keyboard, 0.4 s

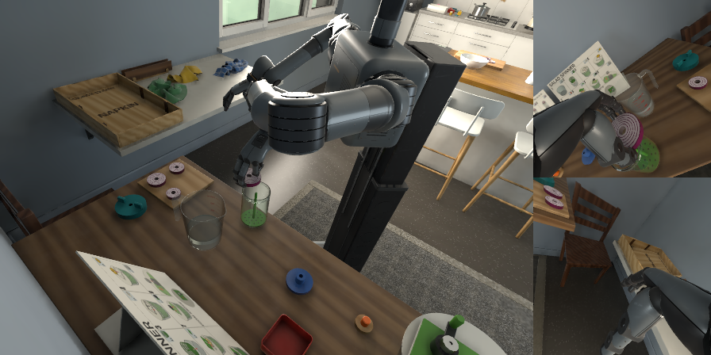R -65 668 1252, 0 100 0, -100 0 -8, 96, tips 17 -13 122, 29 106 123, 6 107 125, -18 107 121. L 4 566 663, -1 100 1, 53 0 84, 63, tips 16 -9 123, 27 -88 125, 6 -89 124, -13 -42 56. Base. Camera 747, 6 65 75, 100 -10 0

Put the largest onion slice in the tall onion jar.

L> d20 f26 s14 q2 x15
